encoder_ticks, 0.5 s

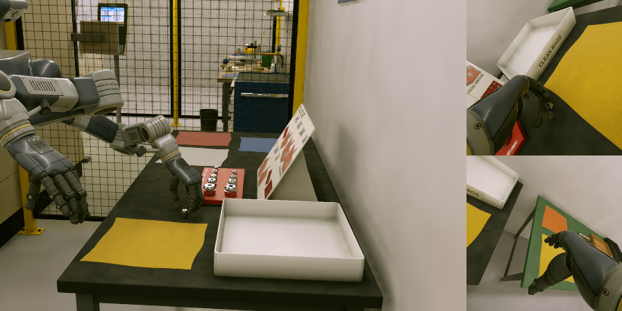R joints -19 106 69 122 -77 -98 -85, 360 -394 213, 0 0 -100, 96 -28 0, 96, tips 15 -12 123, 21 106 124, 4 106 125, -13 107 122, -28 104 102. L joints 38 59 -76 99 44 -73 28, 523 78 37, 0 0 -100, -90 44 0, 32, tips 15 -23 124, 24 -70 125, 7 -71 126, -10 -40 66, -21 -39 60. Torso joints 537. Base. Camera 721 -1202 554, -5 96 -27, 100 6 2
1831,3249,2830,3431,1174,936,1077,96,15,-12,123,21,106,124,4,106,125,-13,107,122,-28,104,102,2476,2725,1180,3179,2550,1213,2361,32,15,-23,124,24,-70,125,7,-71,126,-10,-40,66,-21,-39,60,537,0,0,2048

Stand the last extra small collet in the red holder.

1831,3251,2828,3430,1171,935,1079,96,15,-12,123,21,106,124,4,106,125,-13,107,122,-28,104,102,2485,2717,1155,3179,2534,1233,2369,27,15,-27,124,24,-66,125,7,-66,125,-10,-40,66,-21,-39,59,536,0,0,2048
